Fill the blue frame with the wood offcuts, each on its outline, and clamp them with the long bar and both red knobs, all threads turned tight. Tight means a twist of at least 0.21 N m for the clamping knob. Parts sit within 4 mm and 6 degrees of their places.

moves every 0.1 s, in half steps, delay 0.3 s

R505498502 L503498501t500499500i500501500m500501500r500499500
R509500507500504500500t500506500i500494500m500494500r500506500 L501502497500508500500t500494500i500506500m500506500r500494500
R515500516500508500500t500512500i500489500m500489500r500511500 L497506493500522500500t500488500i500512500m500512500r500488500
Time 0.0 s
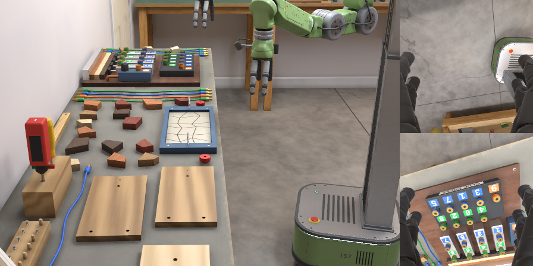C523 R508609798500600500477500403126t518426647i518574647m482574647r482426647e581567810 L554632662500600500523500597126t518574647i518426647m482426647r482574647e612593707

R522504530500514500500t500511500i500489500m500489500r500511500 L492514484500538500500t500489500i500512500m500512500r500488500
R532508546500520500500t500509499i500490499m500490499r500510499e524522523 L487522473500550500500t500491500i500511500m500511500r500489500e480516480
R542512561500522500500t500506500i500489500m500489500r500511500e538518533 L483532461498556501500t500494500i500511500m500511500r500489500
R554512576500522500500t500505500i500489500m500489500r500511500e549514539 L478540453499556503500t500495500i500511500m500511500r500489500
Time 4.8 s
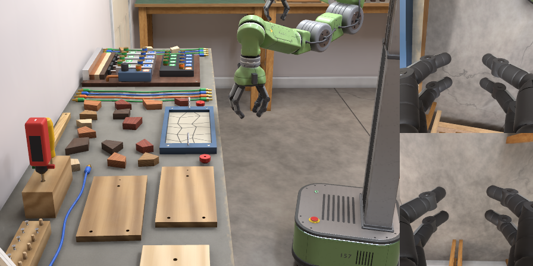C523 R599628934500600500400500493051t518467646i518534646m482534646r482466647e636584868 L542643640500600500597500525039t518527647i518473647m482473647r482527647e599597691

R502462499e498460501 L502462499e498460501
R502460499e498460501 L502460499e497460499
R503462501e498462501 L502460499e498462501
R503460501e499462503 L502460499e498462501
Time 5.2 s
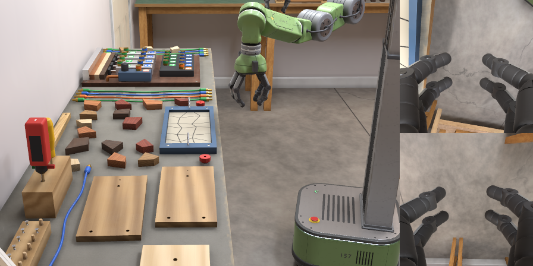C523 R599619934500600500400500493051t518467646i518534646m482534646r482466647e636575868 L542634640500600500597500525039t518527647i518473647m482473647r482527647e599588691

R502464499e498464501 L503464501e500464500
R502468499e500466500 L503468501e500466500
R502478499e500474500 L502478499e501470502
L502490499e501484502
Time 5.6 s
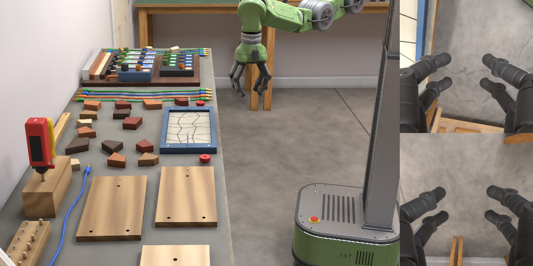C523 R599612934500600500400500493051t518467646i518534646m482534646r482466647e636567869 L542627640500600500597500526039t518527647i518473647m482473647r482527647e599580691

Le501496502
hold
hold
hold
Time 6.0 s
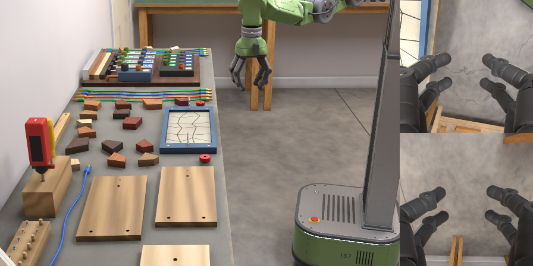C523 R599610934500600500400500493051t518467646i518534646m482534646r482466647e636563868 L542625640500600500597500525039t518527647i518473647m482473647r482527647e599576691

B501500500
B504501501
B510503503
R500500500 B517506505
B523508506
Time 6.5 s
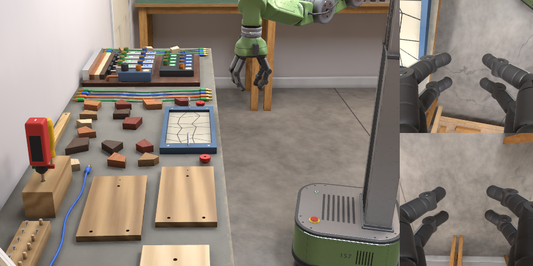C523 R599609934500600500400500493051t518467646i518534646m482534646r482466647e636563868 L542624640500600500597500526039t518527647i518473647m482473647r482527647e598576691

B528509508
B533511510
B538512511
B542514512
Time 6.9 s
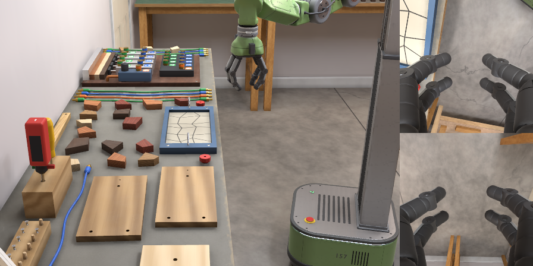C523 R589610932500600500400500492051t518467646i518534646m482534646r482466647e624563867 L536624638500600500596500527039t518527647i518473647m482473647r482527647e590576689

B545515513
B549516514
B552517515
B554518516
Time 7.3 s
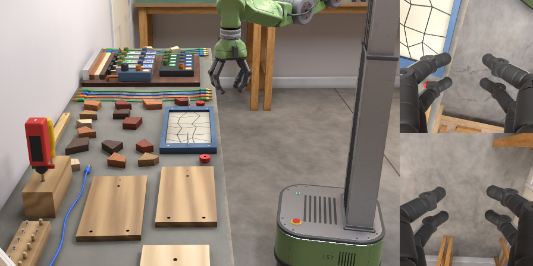C523 R565610928500600500401500488051t518467646i518534646m482534646r482466647e602563863 L523624632500600500595500530039t518527647i518473647m482473647r482527647e574576684

B556519516
B557519516
B557519516
B557519517
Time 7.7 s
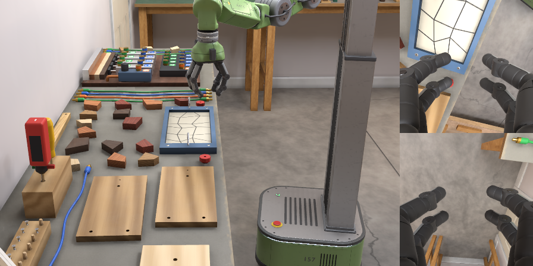C523 R529610919500600500401500483051t518467646i518534646m482534646r482466647e573563858 L503625621500600500594500535039t518527647i518473647m482473647r482527647e554576677

B556519516
B554518516
B552517515
B549516514
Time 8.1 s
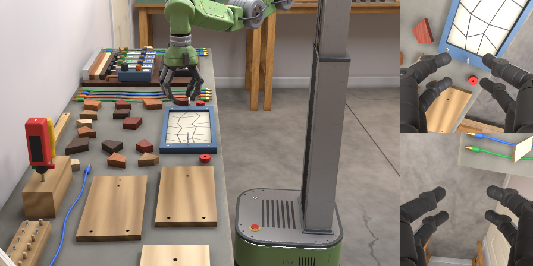C523 R500610910500600500402500479051t518467646i518534646m482534646r482466647e543563850 L487625612500600500592500539039t518527647i518473647m482473647r482527647e533576669

B545515513
B542514512
B538512511
B533511509
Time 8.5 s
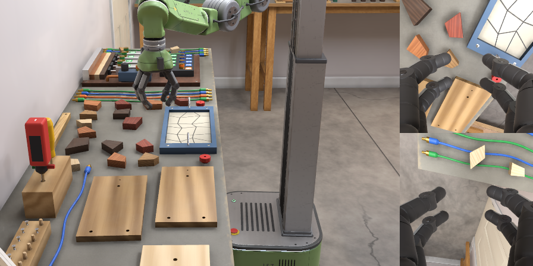C523 R471610900500600500403500474051t518467646i518534646m482534646r482466647e517563842 L470625601500600500590500543039t518527647i518473647m482473647r482527647e515576661

B527509508
B522507506
B516505505
B510504503
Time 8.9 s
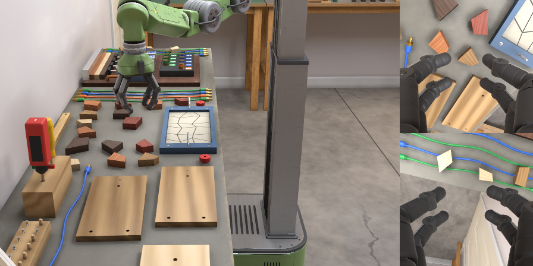C523 R450610892500600500404500471051t518467646i518534646m482534646r482466647e500563836 L459625593500600500589500546039t518527647i518473647m482473647r482527647e503576655

B504502501
hold
hold
hold
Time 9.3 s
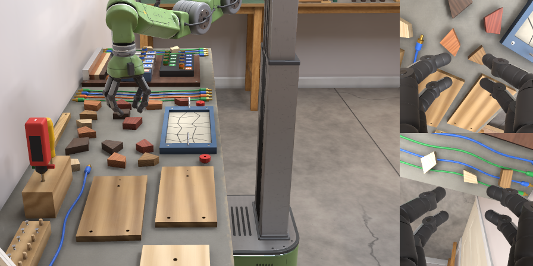C523 R442610889500600500405500470051t518467646i518534646m482534646r482466647e494563834 L455625590500600500588500547039t518527647i518473647m482473647r482527647e499576653

hold
hold
hold
hold
